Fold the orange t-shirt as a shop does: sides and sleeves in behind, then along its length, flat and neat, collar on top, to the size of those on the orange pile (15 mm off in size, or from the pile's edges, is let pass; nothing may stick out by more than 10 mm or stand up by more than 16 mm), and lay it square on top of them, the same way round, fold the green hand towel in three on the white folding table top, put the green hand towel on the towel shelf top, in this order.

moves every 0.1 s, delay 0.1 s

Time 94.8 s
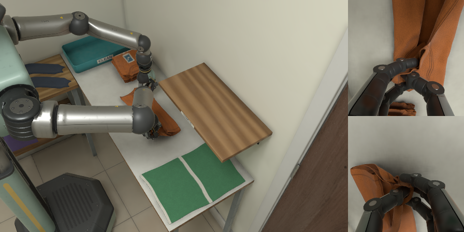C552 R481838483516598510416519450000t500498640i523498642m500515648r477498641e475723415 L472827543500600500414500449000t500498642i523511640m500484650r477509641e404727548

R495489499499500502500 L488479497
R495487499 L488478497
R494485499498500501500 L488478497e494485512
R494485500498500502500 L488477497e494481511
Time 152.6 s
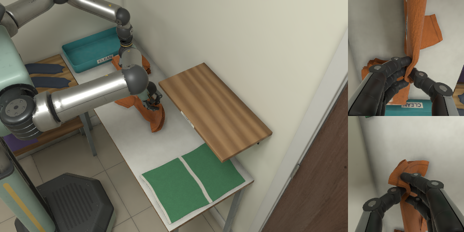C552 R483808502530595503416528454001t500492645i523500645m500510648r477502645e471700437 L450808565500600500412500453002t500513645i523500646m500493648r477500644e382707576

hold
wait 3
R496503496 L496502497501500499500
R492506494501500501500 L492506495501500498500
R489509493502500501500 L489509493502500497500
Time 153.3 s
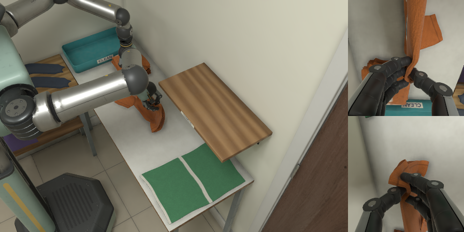C552 R483808501530595503416528454001t500492645i523500645m500510648r477502645e471700437 L449808565500600501412501453002t500513645i523500646m500493648r477500644e382707576

R488510493502500501500 L487510493502500497500e492503507
R487512492502500502500 L486512492502500497500
R486513491502500502500 L485513492503500496500
R485515491503499501500 L484515491503500496500
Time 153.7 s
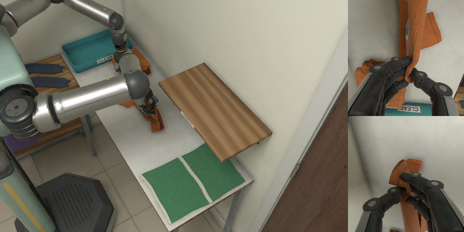C552 R478813499528596505415528455001t500492645i523500645m500510648r477502645e472703434 L444813563505600503412506453002t500513645i523500646m500493648r477500644e377709579

R485516491 L484515491503500496500
R484516491502500500500 L483516490503500495500
R484516491503500500500 L483516491503500495500
R484517490e502511497 L483517491503500495500
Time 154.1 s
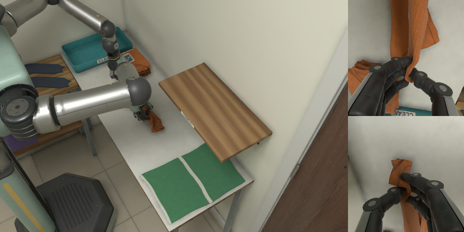C552 R471820495527596509415528455001t500492645i523500645m500510648r477502645e473708432 L438820559512599508412514454002t500513645i523500646m500493648r477500644e371713583

R484517491502500499500e501511500 L483517490503500495500
R484516491503499499500e500512498 L483516491503500495500
R485516491e501512497 L484516492503500495500
R486515491502500500500e500513497 L486515492503500496500
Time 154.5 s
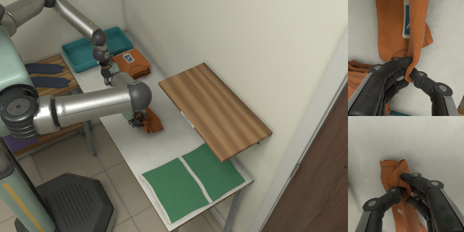C552 R464828492528595512416531456001t500492645i523499645m500510648r477502645e473713431 L431828555519597512414522455002t500513645i523500646m500493648r477500644e366718585

R486515492503500500500e499512498 L485515491503500496500
R487513492e499512498 L486513492503500496500
R488511493502500499500e499511499 L487512493502500496500
R489510494502500499500 L489511494502501497500
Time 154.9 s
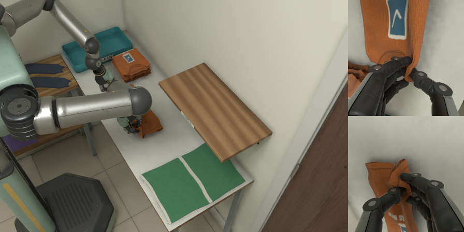C552 R459834489528595515416532456001t500492645i523499645m500510648r477502645e473718430 L425834552525595516416530455002t500513645i523500646m500493648r477500644e363722586

R492508495 L491508495502501498500
R495505496501500500500 L495504497501500498500e495508500
hold
L499499499
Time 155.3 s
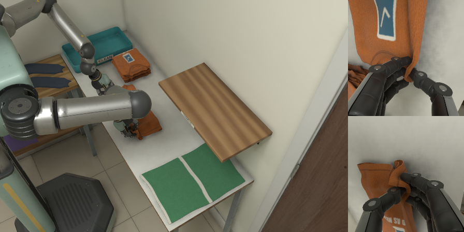C552 R455838487529594517416534457001t500492645i523499645m500510648r477502645e473722429 L421838550529594518416534457002t500512645i523500646m500493648r477500644e361726586

hold
hold
hold
R502496500502500497500
R504493502503500495500
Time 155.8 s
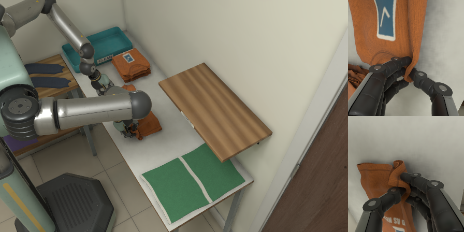C552 R455838487529594517416534457001t500492645i523499645m500510648r477502645e473722429 L421838550529594518417534457002t500512645i523500646m500493648r477500644e360726586

R506492502504500493500
R507491503505500491500e501504497
R507491503506500491500e501510491
R507492503506500490500e501510494
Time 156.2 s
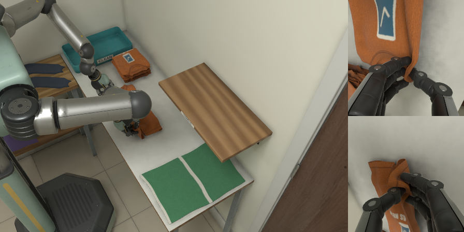C552 R458835488538590523420545459001t500492645i523499645m500510648r477502645e473722429 L421838550529594518417534456002t500512645i523500646m500493648r477500644e360726586

R507493503507500489500e500506500
R507494504507500489500
R506495503506500490500
R504497501505500492500
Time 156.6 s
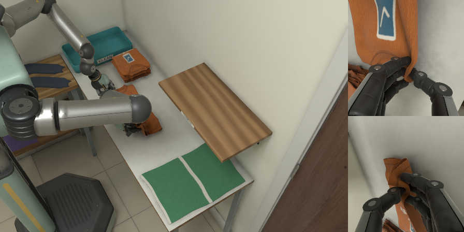C552 R461832490550581530427558464001t500492645i523499645m500510648r477502645e472725428 L421838550529594518417534456002t500512645i523500646m500493648r477500644e360726586

R502498500
R500499499501500498500
hold
hold
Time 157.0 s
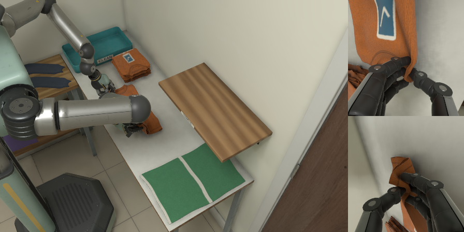C552 R463831491557574534433567467001t500492645i523499645m500510648r477502645e472727429 L421838550529594518417534456002t500512645i523500646m500493648r477500644e360726586

hold
hold
R500502498
R499505498
R498507499
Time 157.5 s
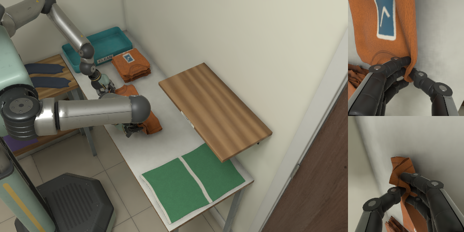C552 R463831491557574534433567467001t500492645i523499645m500510648r477502645e472727429 L421838550529594518417534456002t500512645i523500646m500493648r477500644e360726586

R498508498
R496508497
R494507496500500501500
R492506495499500502500
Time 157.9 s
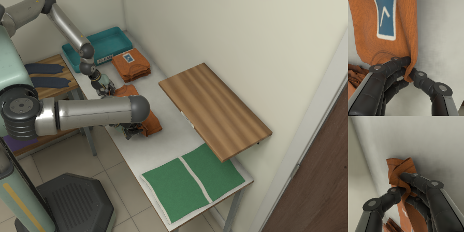C552 R462835490557574534433567467001t500492645i523499645m500510648r477502645e471728430 L421838550529594518417534456002t500512645i523500646m500493648r477500644e360726586

R491505495498500504500e499507493
R490504495497500506500e502508487
R491502495496500507500e502506487
R492500495495500508500
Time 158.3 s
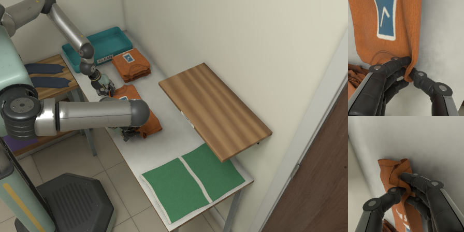C552 R458838489553578532430562465000t500492645i523499645m500510648r477502645e471731427 L421838550529594518417534456002t500512645i523500646m500493648r477500644e360726586

R494499496495500508500
R495499497495500508500
R496499497496500507500
hold
